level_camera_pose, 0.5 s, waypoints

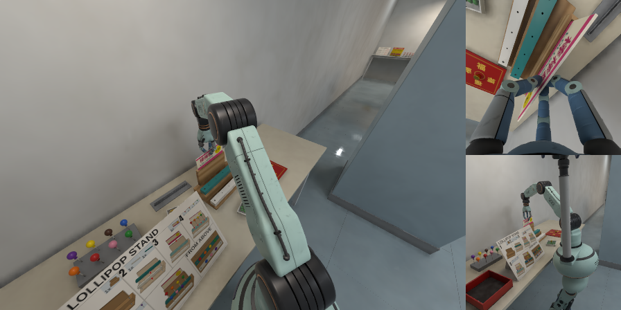R -126 525 671, 4 100 3, -79 1 61, 0, tips 0 -10 147, 6 4 146, -5 4 147. Base. Camera 760, 0 63 77, 100 0 0
R468631418504600503421501561000t500500500i500500500m500500500 B500500500

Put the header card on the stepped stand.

R469634418503600501421502561002t500514493i485491489m517489488
